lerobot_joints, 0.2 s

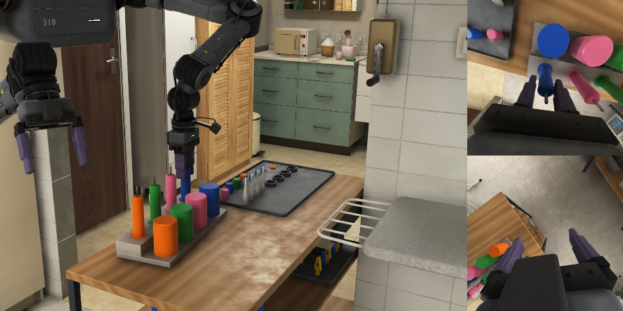R joints 7 10 -3 120 16 -101 -3, 507 -302 294, 44 -10 -89, -15 -99 3, 94. L joints 76 35 -114 112 -63 -22 7, 345 160 127, 0 0 -100, 40 -92 0, 36. Torso joints 757. Camera 1459 -793 619, -67 69 -29, 72 70 1
{"right_j1.pos": 6.7, "right_j2.pos": 10.4, "right_j3.pos": -3.2, "right_j4.pos": 120.2, "right_j5.pos": 16.5, "right_j6.pos": -101.1, "right_j7.pos": -2.5, "right_grip.pos": 100, "left_j1.pos": 76.0, "left_j2.pos": 35.2, "left_j3.pos": -114.1, "left_j4.pos": 112.0, "left_j5.pos": -63.4, "left_j6.pos": -22.3, "left_j7.pos": 7.2, "left_grip.pos": 38, "t1.pos": 757.1}

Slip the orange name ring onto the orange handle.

{"right_j1.pos": 6.8, "right_j2.pos": 10.4, "right_j3.pos": -3.2, "right_j4.pos": 120.2, "right_j5.pos": 16.5, "right_j6.pos": -101.1, "right_j7.pos": -2.5, "right_grip.pos": 100, "left_j1.pos": 77.3, "left_j2.pos": 35.7, "left_j3.pos": -113.4, "left_j4.pos": 113.7, "left_j5.pos": -65.0, "left_j6.pos": -21.5, "left_j7.pos": 8.1, "left_grip.pos": 38, "t1.pos": 757.2}
